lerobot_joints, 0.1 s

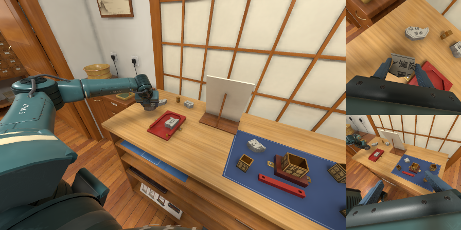R joints 102 89 -36 133 -58 86 19, 287 -255 398, 64 44 -63, 61 -79 7, 110. L joints 94 70 -102 94 -120 65 66, 552 476 85, 47 31 -83, 54 -84 0, 62. Torso joints 381. Base. Head 32 36. Camera 103 47 464, 68 43 -59, 53 -85 0
{"right_j1.pos": 102.1, "right_j2.pos": 88.9, "right_j3.pos": -35.6, "right_j4.pos": 132.9, "right_j5.pos": -57.9, "right_j6.pos": 86.4, "right_j7.pos": 19.4, "right_grip.pos": 100, "left_j1.pos": 94.3, "left_j2.pos": 69.9, "left_j3.pos": -102.2, "left_j4.pos": 93.7, "left_j5.pos": -120.0, "left_j6.pos": 65.2, "left_j7.pos": 65.6, "left_grip.pos": 56, "t1.pos": 380.9, "forward.pos": 0.0, "left.pos": 0.0, "turn_left.pos": 0.0, "pan.pos": 32.1, "tilt.pos": 36.4}

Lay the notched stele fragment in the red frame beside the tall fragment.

{"right_j1.pos": 102.1, "right_j2.pos": 89.1, "right_j3.pos": -35.6, "right_j4.pos": 132.9, "right_j5.pos": -57.8, "right_j6.pos": 86.3, "right_j7.pos": 19.3, "right_grip.pos": 100, "left_j1.pos": 93.7, "left_j2.pos": 65.9, "left_j3.pos": -101.7, "left_j4.pos": 93.7, "left_j5.pos": -122.4, "left_j6.pos": 72.2, "left_j7.pos": 77.7, "left_grip.pos": 47, "t1.pos": 380.9, "forward.pos": 0.0, "left.pos": 0.0, "turn_left.pos": 0.0, "pan.pos": 32.1, "tilt.pos": 36.4}
